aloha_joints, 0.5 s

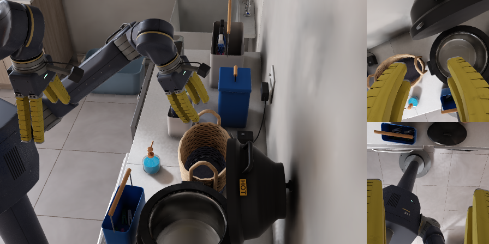R joints 158 0 -124 53 -80 148 143, 446 0 689, 0 0 -100, 39 -92 0, 110. L joints 135 35 -99 73 -132 133 -4, 644 321 583, 38 19 -90, 20 -97 -11, 55. Camera 1090 -393 1282, -43 62 -66, 83 55 -2
[2.354, 0.603, -1.726, 1.277, -2.298, 2.323, -0.077, 0.50, 2.750, 0.000, -2.164, 0.925, -1.401, 2.583, 2.492, 1.00]

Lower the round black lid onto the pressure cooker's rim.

[2.171, 0.582, -1.411, 1.237, -2.479, 1.872, 0.344, 0.49, 2.749, 0.000, -2.163, 0.925, -1.401, 2.583, 2.492, 1.00]
